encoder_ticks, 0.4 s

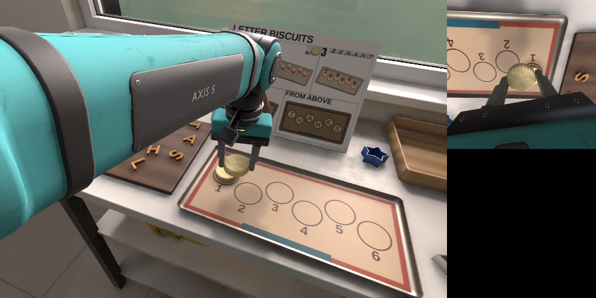R joints 10 -6 108 1 78 -21, 583 -86 81, 1 1 -100, -20 98 1, 56. Camera 204 -164 448, 73 21 -65, 32 -95 4
2157,1977,3279,2055,2932,1804,56

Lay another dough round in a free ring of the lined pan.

2203,1985,3328,2050,2880,1777,52
